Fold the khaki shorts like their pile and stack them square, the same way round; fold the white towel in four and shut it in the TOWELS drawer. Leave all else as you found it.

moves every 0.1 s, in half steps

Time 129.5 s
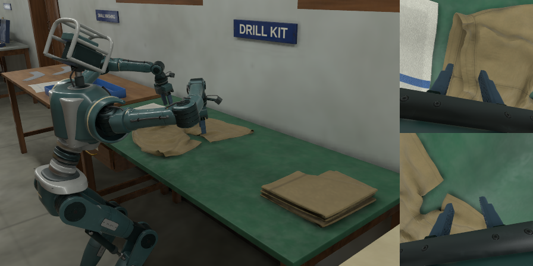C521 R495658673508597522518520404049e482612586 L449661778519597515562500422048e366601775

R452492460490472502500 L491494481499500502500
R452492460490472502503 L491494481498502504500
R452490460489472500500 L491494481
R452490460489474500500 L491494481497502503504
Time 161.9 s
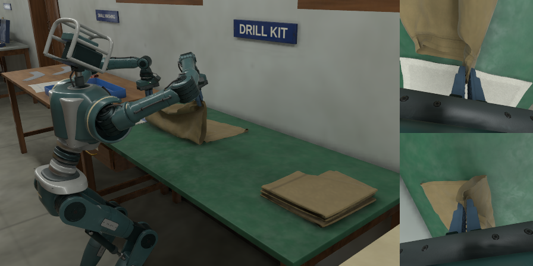C521 R495634691523596517426528439004e482595608 L426654772505600504419507442006e350603779

R534510528503504497500 L520506515e514496497
R534512528505504498500 L519508517
R535512526506506496500 L520508515
R537512526504506495500 L520508515503500499500
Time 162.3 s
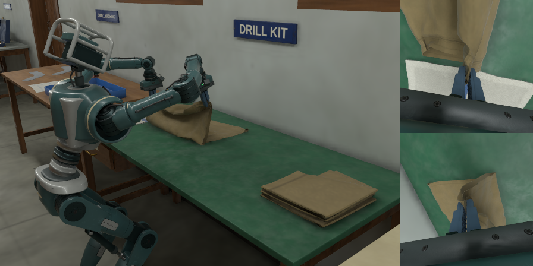C521 R503637697525595519424532443004e483597612 L431656776505600505418507443006e354603779

R535512526503506497500 L520506515
R535512526503506497500 L522506516501502498500
R537512526504506495500 L522506516
R537512526504504495500 L520508515
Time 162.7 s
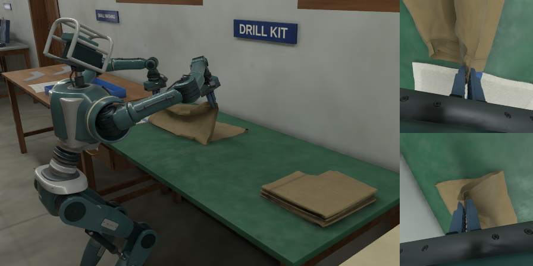C521 R511640703528594520423535447004e484599618 L435657779506600505418508443006e357604778

R537512526505504498500 L520508515
R535512526505506498500 L519506517503502499500
R535512526504506495500 L520508515
R531520524504506495500 L518512514
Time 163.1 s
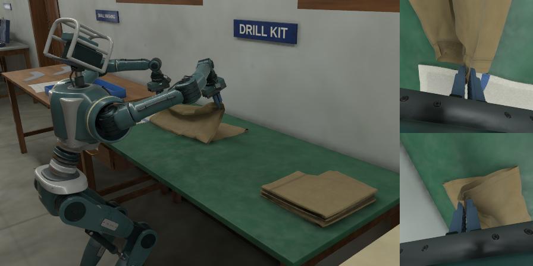C521 R518643709530593522421537451004e484601624 L440659783507600506418509444006e361605778

R528528521504506495500 L516516513501500498500
R526532520503504497500 L514518513
R526530520505504498500 L512518512e512502497
R527530518506506496500 L515518511
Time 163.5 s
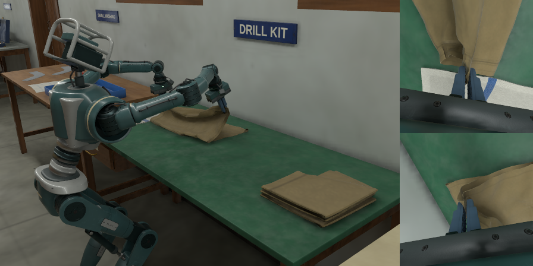C521 R523649713532592524420540454004e484605628 L442663785508600506418510444006e364607777

R527530518504506495500 L515518511501502498500
R526530520503506497500 L514520513
R524530519503506497500 L514518513
R521524513503504497500 L511514509
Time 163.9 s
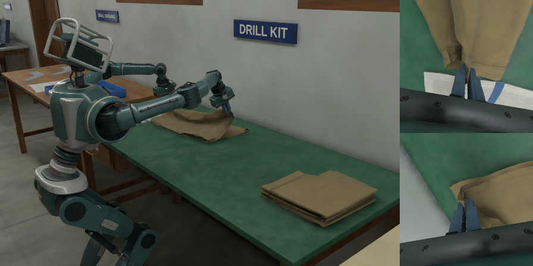C521 R529657718535590526419543459004e484609633 L446667788508599506417510445006e368609777

R516516509503502497500 L506508507503500499500
R509508504 L503504503
R504502502501502498500
hold
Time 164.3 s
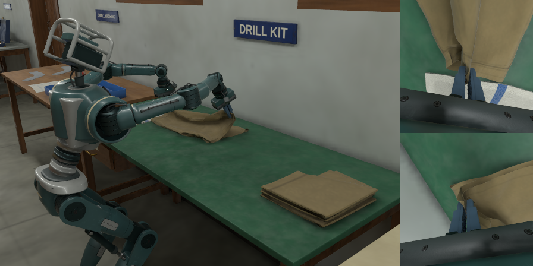C521 R531658719536589527419544460004e484611634 L447668788509599507417511445006e369609776

hold
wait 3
R502506501 L501504503
R505514504 L503508503
R510524507 L505514504
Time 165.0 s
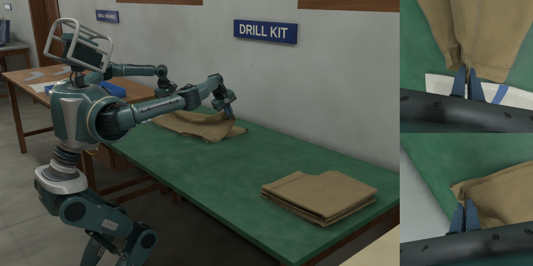C521 R531660720536589527419544461004e484612635 L447669789509599507417512445006e369610776

R511532509 L504518506499500502500
R511536511501502498500 L506518507
R511534511502502496500 L506518507
R511534511 L507518505500498500500
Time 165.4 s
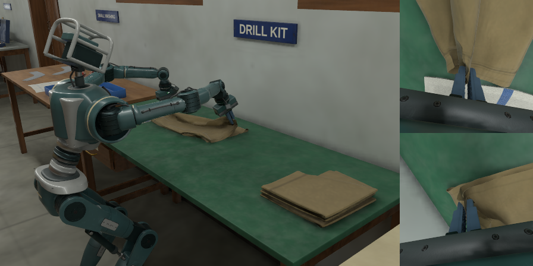C521 R534668722537589527419545462004e484616638 L449673790508599507417511445006e371612776

R510534513 L507518505
R510536513501500498500 L506518507
R511534511 L506518507498500499500
R508528508 L507514505
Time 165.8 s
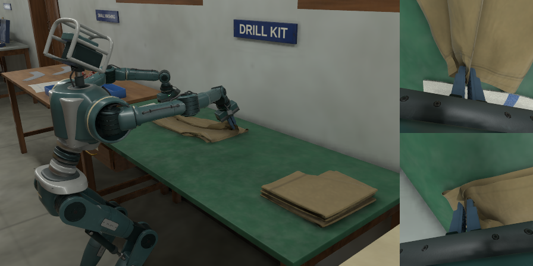C521 R536675725537589528420546461004e483620642 L450677791508599506418510444006e373614776

R506520507501502498500 L506510502
R503510503
L500502500
R502500501
hold
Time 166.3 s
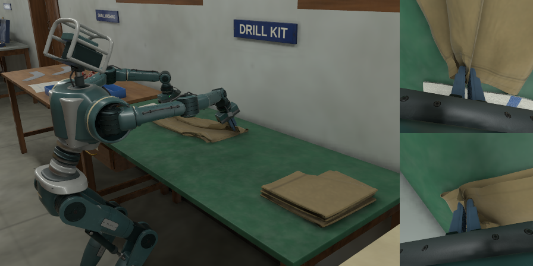C521 R536677726538588528420546462004e482622644 L451678792509599506418510444006e374615776

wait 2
R502502501
R502504501 L502502501
R501508503500498500500
R503508503500498500514 L504504502500498500510
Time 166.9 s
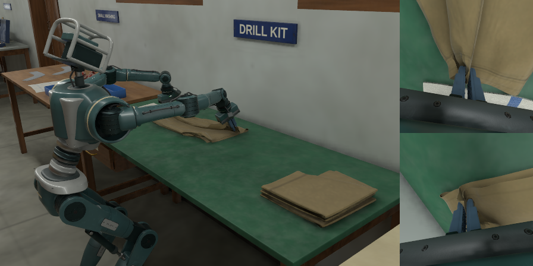C521 R536678726537588528420546462004e482623644 L451678792509599506418510444006e374615775

R507506505
R508504508500500500528 L506502502502500501519
R506502507 L506500502
R506500507501500498518 L503500503500500500513
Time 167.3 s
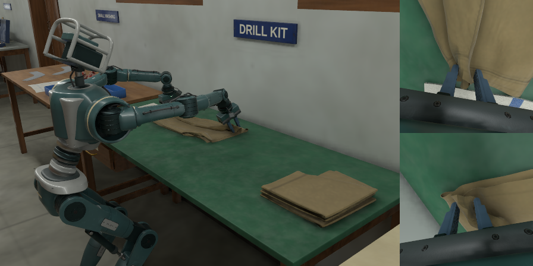C521 R538679727537588528420546461028e481624646 L452679792508599507418511443029e375616775

R507500505 L503500503
R503504503 L504500502
hold
hold
hold
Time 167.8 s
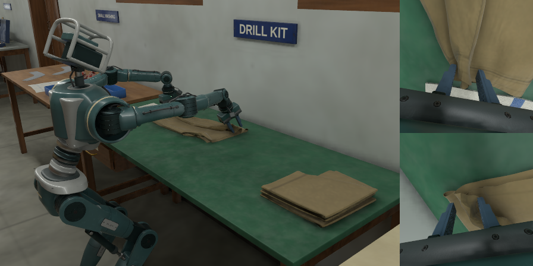C521 R539678728538588528420547462041e480624648 L452679793508599507418511443038e375616775

hold
R504486502 L503484503500500500503
R509466504499500502503 L508464508500500500506e509480493
R513442505 L510444513e515472489
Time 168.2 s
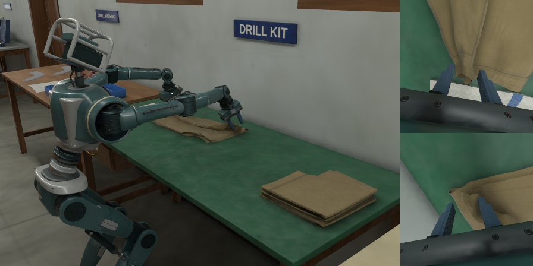C521 R540674728537589528420546461044e480623649 L453674794508599507418510443044e376614774

R512432498497498501500 L507438514497500501500
R506444481494488499500 L496450509
R500466463489478500500 L487468505498500504500
R499476456487474501500 L481478503498498504500
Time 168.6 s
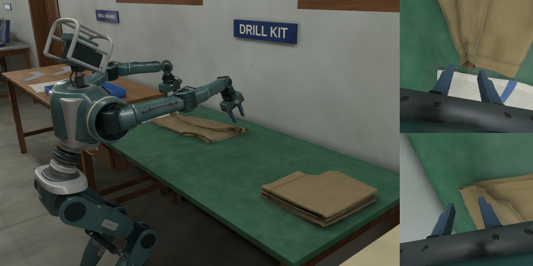C521 R541663723534590527425543450044e480617647 L452664796507600505418508443044e377610773

R497478455486474503503 L480480500497498503503
R497478455486474503500 L478480501497498503500
R497478455487474501500 L480480502498500504500
R497478455487476501500 L480480502498500504500
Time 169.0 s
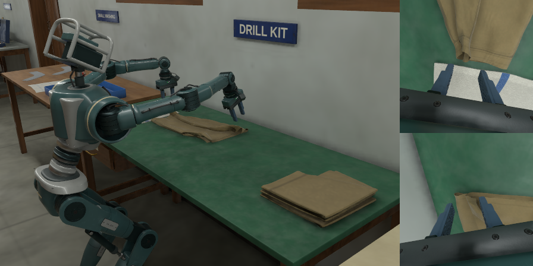C521 R540658714529593523437537432047e483614639 L447659796504600503419505442047e374608774

R495478455488476502500 L480480500498498504500
R497478455488474502500 L480480502497498503500
R498478454486474503500 L480480502497498503500
R497478455486474503500 L480480502498498506503
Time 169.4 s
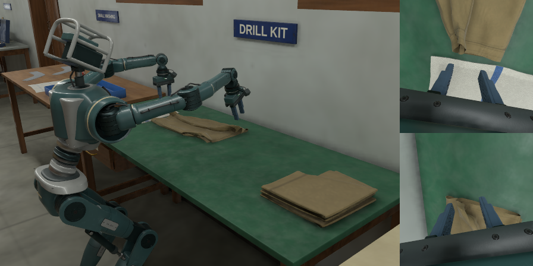C521 R540653704523595519451529418047e485611632 L443655796502600501420502441047e371606775

R496478457487476501500 L482480501
R499482462488480502500 L484482502497500503500
R498488473493486501500 L488488502
R498494488496492500500
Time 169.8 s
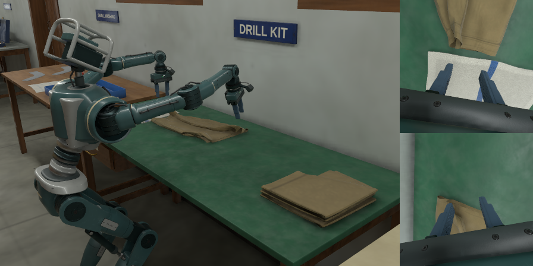C521 R539650696521597516462523410047e485609628 L440652797500600499420500440050e370605775

L498498499
R500500500
hold
R499500502500502500503 L503500499
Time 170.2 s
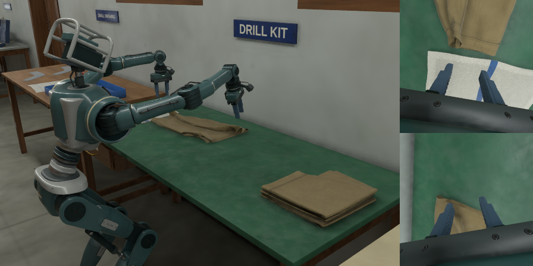C521 R539650696521597515463522410047e485608628 L440652796500600499420500440050e369605775

R490502513e497492507 L508504491e507492494
R478506526501504503500 L517506481
R465508542500508504500 L525508472
R456510553499512506500 L533512464
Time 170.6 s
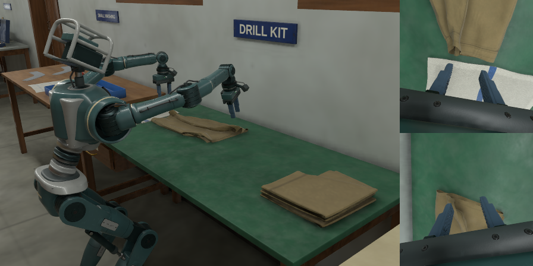C521 R535651702519597514459521411050e484608631 L443653793500600499420500440050e372604774

R449510559498512506500 L536514461502500501500
R447512558498512506503 L537512459502498501503
R448512561499512506500 L537512459
R449512559499512506500 L537514459
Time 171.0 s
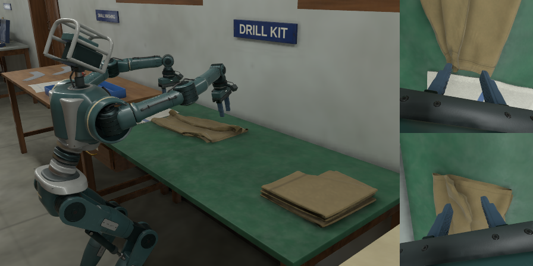C521 R522653716516598511449518416053e481608642 L452656783499600500420500440053e379605771

R449520554499512506500 L540520456
R451532549499512506500 L545528456e541508476
R452542542500510504500 L549534456e545510471
R453544539498510504500 L551534457
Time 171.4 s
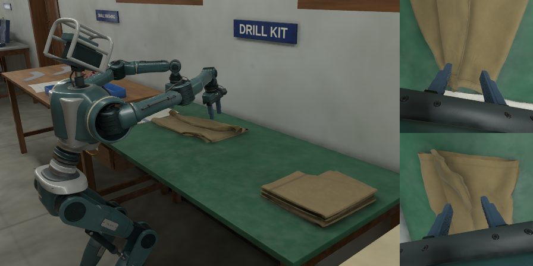C521 R511661726513599510441515420053e477611651 L463662774499600500420500440053e388607765

R463536532498508504500 L541528465
R473526523499504502500 L528520475
R486512512500502500500 L514510487
hold
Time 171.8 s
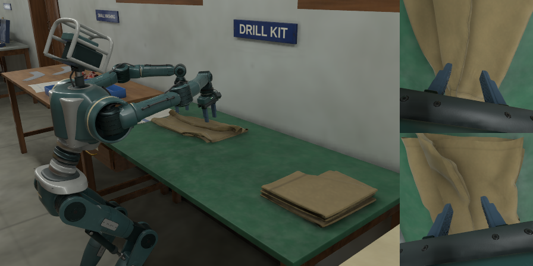C521 R506665731512599508439514422053e475613655 L468666769499600500420500440053e394610761

R500500500
hold
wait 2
R503506503500498500500 L503510503
R508516508500496500500 L507524505
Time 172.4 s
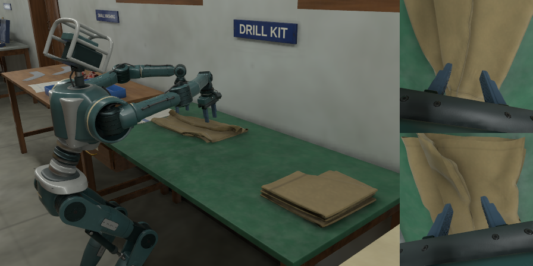C521 R507666731512599509439514422053e475614655 L468667770500600500420500440053e395611761

R512526514500494500500 L512538507498502499500
R513534514500492500500 L512544507
R509542510 L508544506
R503548503 L504542502
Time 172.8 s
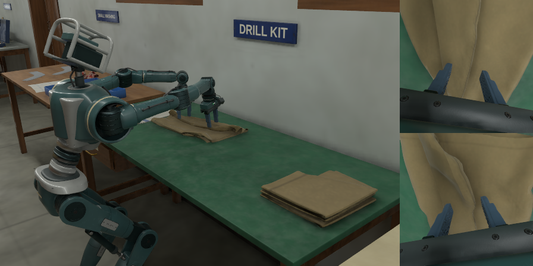C521 R509674733511599509443513419053e473619660 L470676771500600500420500440053e397616759

R500542500 L501534498
R500530500 L500524500
R500514500 L499512502
R500504500 L500504500
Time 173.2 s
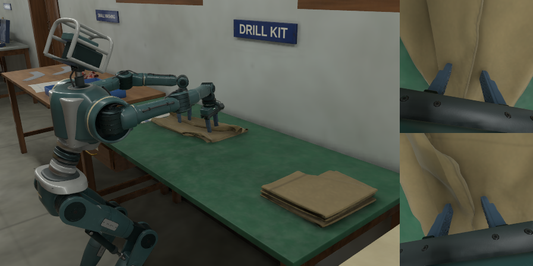C521 R509680734511599509443514419053e473622660 L470681771500600500420500441053e397619760

R500500500500500500497
R500500500500500500496
hold
R500500500500500500503
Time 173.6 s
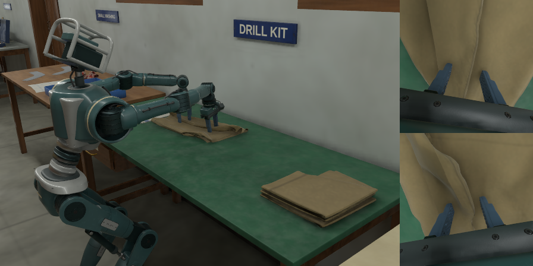C521 R509680734511599509443514419050e473622660 L470681771500600500420500440053e397619760

hold
hold
R500500500500500500490 L500500500500500500491
R500500500500500500490
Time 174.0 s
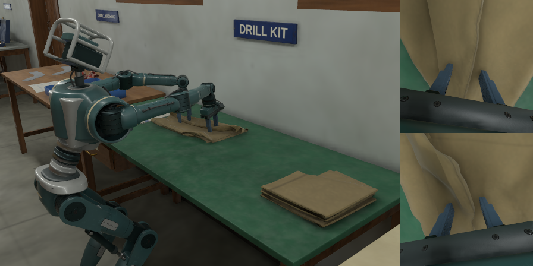C521 R509680733511599509443514419044e473622660 L470681771500600500420500440045e397619760

hold
hold
R500498500500500500490 L500500500500500500491
R500498500500500500490
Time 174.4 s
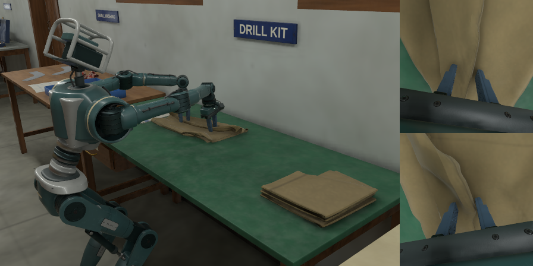C521 R509680733511599509443514419032e473622660 L470681771500600500420500440035e397619760

R500500500
R500500500500500500503
R500500500500500500492 L500500500500500500491
R500500500500500500490
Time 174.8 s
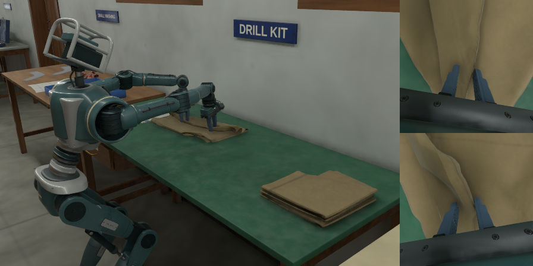C521 R509680733511599509443514419026e473622660 L470681771500600500420500441026e397619760

hold
hold
R500500500500500500490 L500500500500500500491
R500500500500500500490
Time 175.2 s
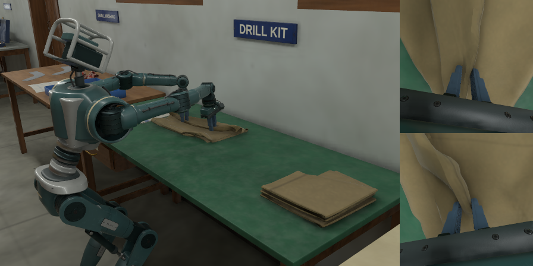C521 R509680733511599509443514419016e473622660 L470681771500600500420500441017e397619760

hold
hold
R500500500500500500493 L500500500500500500491
hold
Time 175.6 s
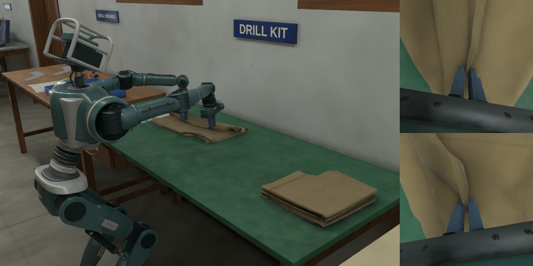C521 R509680733511599509443514419009e473622660 L470681771500600500420500441006e397619760

hold
L500500500500500500503
R500500500500500500495 L500500500500500500495
R500500500500500500495 L500500500500500500495
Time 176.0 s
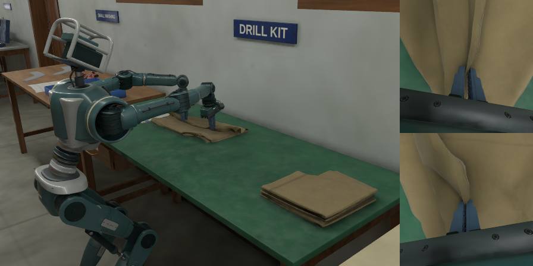C521 R509680734511599509443514419003e473622660 L470681771500600500420500440003e397619760

hold
hold
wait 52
R502496501501500498500 L501496503501500498500e497490501
R505488504502500494500 L503490503504500495500
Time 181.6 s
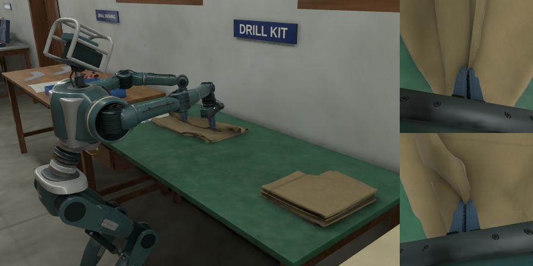C521 R509679734512599509443515419003e473622660 L471680771501600500420501441003e397618760

R508478508505502493500 L504484506505498493500
R511472511508504492500 L506480507506498492500
R511470511508504491500 L508478508507498490500
R511470511507502488500 L508478508508498491500
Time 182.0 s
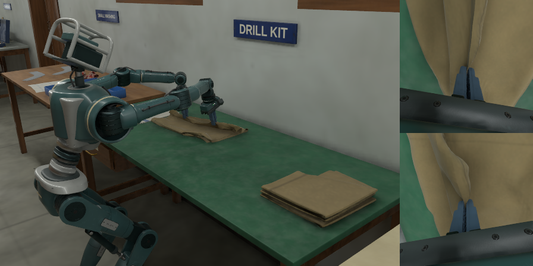C521 R511674736518597514442522421003e474619658 L472676772507600505421508440003e394615762

R512476514507502490500 L509482510508498492500
R514482517508502491500 L510486513506498492500
R516488518510504491500 L512492514506498492500
R516490518510504491500 L512492514506498492500
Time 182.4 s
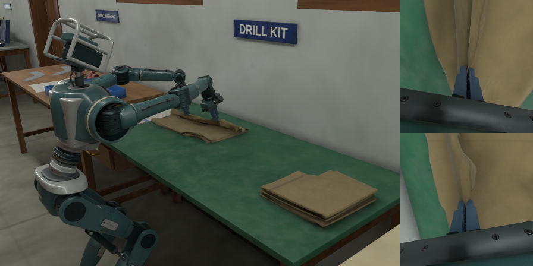C521 R514669739526595520442532425003e474617658 L474673775514599510423517439003e393613763

R518492519510502491500 L513494514507498490500
R518492519510502491500 L513494514507498490500
R518492519510502491500 L513494514506498492500
R518492519510502491500 L513492514506498492500
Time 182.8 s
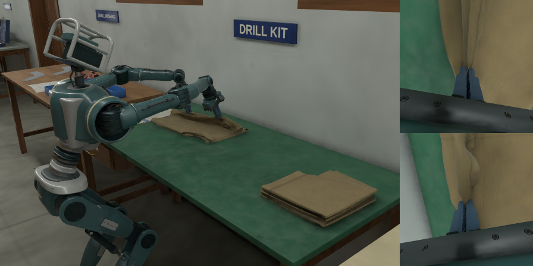C521 R518668743531591526443540428003e473617659 L477672778520597514425524439003e392613763

R518494519510504491500 L513494514506498492500
R518498519510504491500 L512498514506498492500
R517508520510502491500 L513504514507496490500
R519516521509502493500 L513510514507496490500
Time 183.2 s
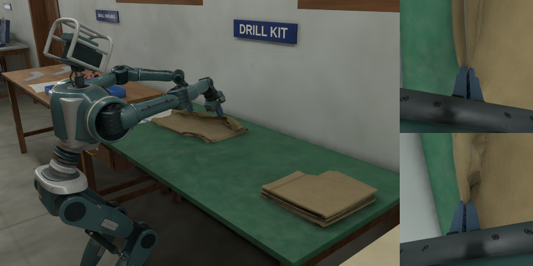C521 R522668748538586533445550433003e472618660 L480671781527594520428533439003e392613764

R519518521509504493500 L513512514507498490500e499500502
R519518521512504492500 L513512514507498490500
R519518521512502492500 L513510514507498490500
R520520519509502493500 L514512513507498490500
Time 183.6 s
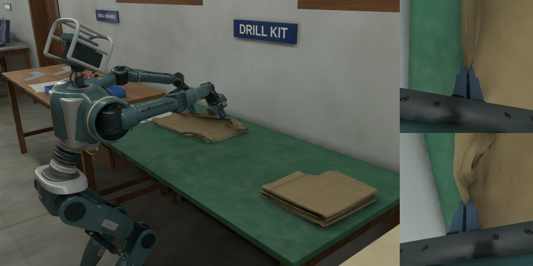C521 R526672752543582538446557438003e470623663 L483674784533591525432542439003e391614764

R519524517507502494500 L512518512505498493500
R513528514 L509522510
R512524512 L508520508501500498500
R508518508 L506514507
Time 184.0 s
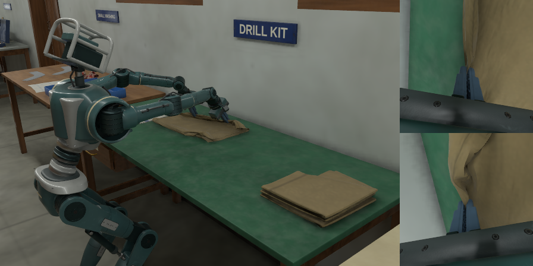C521 R529678755544580540447560440003e464628670 L485678787536590527434544440003e392617764

R504510502
hold
L500500500
hold
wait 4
